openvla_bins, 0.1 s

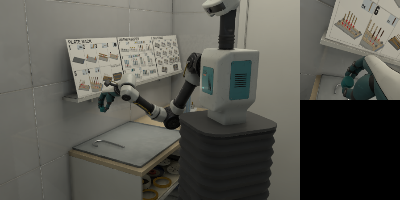R -245 42 1513, -35 89 27, -58 -44 69, 24, tips 15 26 124, 24 65 126, 6 65 126, -10 43 56, -22 42 50. Base. Camera 654, 0 -97 -24

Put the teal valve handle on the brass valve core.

127 128 128 128 128 128 23 128 128 128 128 128 128 128 128 128 128 128 128 128 128 128 128 128 127
